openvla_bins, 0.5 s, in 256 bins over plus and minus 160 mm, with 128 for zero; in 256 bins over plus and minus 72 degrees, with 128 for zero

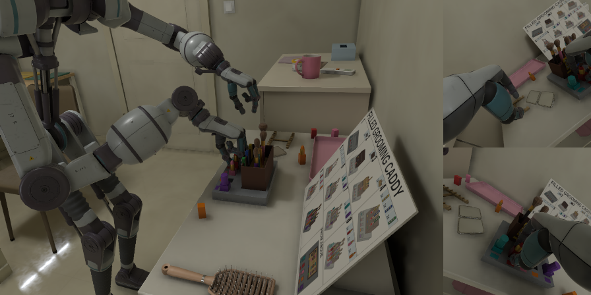R 48 42 984, 23 90 37, 90 -6 -42, 9, tips 21 35 153, 24 75 155, 9 56 79. L 100 -146 1144, 27 91 33, -84 5 54, 14, tips 21 -34 153, 23 -82 154, 9 -54 92. Base. Camera 528, -7 -90 -44

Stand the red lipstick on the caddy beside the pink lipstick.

128 128 128 128 128 128 34 128 124 128 127 134 127 128 126 135 128 128 128 128 128 128 29 128 128 128 128 128 128 128 128 128 128 128 128
